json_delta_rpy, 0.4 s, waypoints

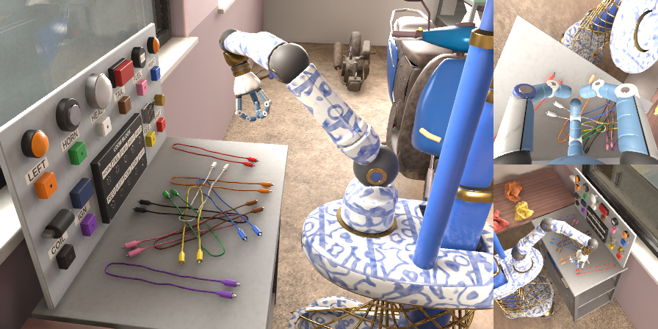R 387 -268 169, -37 19 -91, 2 98 20, 15, tips 0 -16 132, 13 7 132, -13 7 132. Base. Camera 264 972 742, 11 -85 -51, -99 -13 1

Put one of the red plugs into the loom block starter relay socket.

{"arm": {"position": {"x": 70.1, "y": 3.9, "z": -127.1}, "rotation": {"roll": 3.8, "pitch": 6.0, "yaw": 0.4}, "grip": 0.11, "thumb": {"thumb_x": 0.0, "thumb_y": 0.0, "thumb_z": 0.1}, "index": {"index_x": 0.5, "index_y": 0.2, "index_z": 0.1}, "middle": {"middle_x": -0.5, "middle_y": 0.2, "middle_z": 0.1}}, "base": {"forward": -0.1, "left": 0.0, "turn_left": 0.0}}
